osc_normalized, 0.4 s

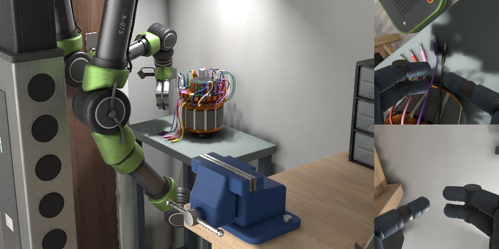R 391 -283 -2, 100 7 0, -7 100 1, 14, tips 0 -16 130, 12 15 131, -12 15 131. L 446 258 78, -21 -29 -93, 59 72 -36, 14, tips 0 16 130, 12 -15 130, -12 -15 130. Base. Camera -619 -1354 672, 55 77 -32, 81 -59 -1

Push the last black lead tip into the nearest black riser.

[0.000, 0.000, 0.000, 0.000, 0.000, 0.000, 0.77, 0.000, 0.000, 0.000, 0.000, 0.000, 0.000, 0.000, 0.000, 0.000, -0.033, -0.029, -0.209, 0.027, -0.075, -0.001, 0.92, 0.000, -0.047, -0.023, 0.000, 0.032, -0.012, 0.000, 0.029, -0.014, 0.000, 0.000, 0.000]
